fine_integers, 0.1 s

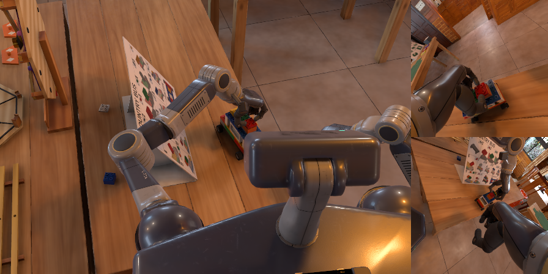R 362 -199 203, 0 0 -100, 66 75 0, 7, tips 18 31 107, 18 63 107, 7 43 74, -10 40 66, -21 39 60. L 576 -41 133, -8 -1 -100, -38 92 2, 16, tips 17 -24 108, 17 -66 109, 7 -45 63, -10 -43 56, -22 -41 51. Base. Camera -291 181 1129, 64 -6 -77, -10 -99 0
36161,-19944,20275,-11167,-29356,13,687,1778,3116,10676,1776,6302,10746,659,4305,7400,-972,3998,6584,-2132,3918,5962,57587,-4103,13261,5997,-30048,-57,1597,1694,-2448,10752,1715,-6600,10889,656,-4488,6291,-987,-4294,5558,-2184,-4140,5087,0,0,0

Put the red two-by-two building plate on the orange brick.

36163,-19954,20257,-11170,-29367,30,689,1779,3123,10675,1760,6302,10747,649,4359,7476,-973,4005,6618,-2092,3928,5915,57583,-4049,12706,6004,-30053,-64,81,1726,-3741,10103,2021,-4981,9993,657,-4490,6282,-1004,-4276,5568,-2112,-4056,5164,-17,7,-1
